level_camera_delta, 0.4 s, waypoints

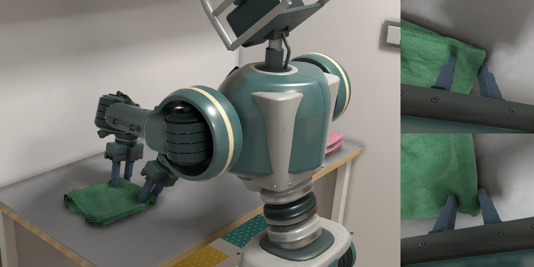R -120 744 1376, -43 90 11, 65 22 73, 35. L -208 746 1463, -11 97 -19, 64 22 73, 36. Base. Camera 1545, 1 37 93, 100 -4 0

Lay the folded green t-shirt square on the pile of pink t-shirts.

R501500502499500501486 L502500501498500501485 B500500500
